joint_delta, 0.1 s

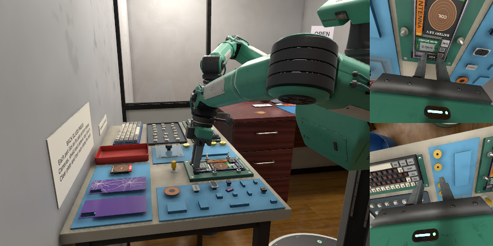R joints 132 51 -123 124 -68 78 -118, 459 -236 117, 0 0 -100, -2 100 0, 36. L joints 109 15 -110 101 95 -75 84, 564 0 36, 18 6 -98, -2 100 5, 21. Torso joints 464. Base. Camera 692 735 377, -12 -95 -27, -99 13 -1

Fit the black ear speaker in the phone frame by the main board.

L498499499500497502502498 B500500500
